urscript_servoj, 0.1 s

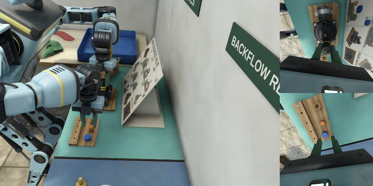R joints 125 71 -100 125 88 -84 -35, 414 -329 82, 0 0 -100, 100 -2 0, 32. L joints 124 1 -92 93 -86 88 -14, 429 -78 122, 0 0 -100, 96 -27 0, 28. Torso joints 363. Base. Camera 581 -1047 703, 2 84 -54, 100 3 8
servoj([2.1745, 1.2410, -1.7411, 2.1756, 1.5338, -1.4743, -0.6173]) # right
rq_move(182) # right
servoj([2.1725, 0.0230, -1.6030, 1.6147, -1.4987, 1.5368, -0.2509]) # left
rq_move(190) # left
set_torso([0.363])
set_base([0.000, 0.000, 0.0000])

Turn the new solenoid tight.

servoj([2.1656, 0.0234, -1.5959, 1.6147, -1.5050, 1.5436, -0.4862]) # left
rq_move(255) # left
set_base([0.000, 0.000, 0.0001])
